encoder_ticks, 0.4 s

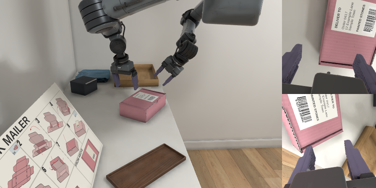R joints 51 35 -113 128 -10 -93 31, 304 -87 155, 62 -4 -78, 78 -5 62, 55. L joints 68 26 -94 93 -68 -11 59, 425 54 145, -7 -21 -98, -100 6 6, 94. Torso joints 667. Base. Camera -82 937 535, 40 -83 -39, -90 -44 1
2630,2445,758,3507,1939,986,2403,55,2823,2345,982,3106,1275,1919,2724,94,667,0,0,2048

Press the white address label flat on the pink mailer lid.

2503,2577,911,3572,2050,1038,2156,94,2788,2554,1036,3260,1337,1938,2637,94,666,0,0,2048
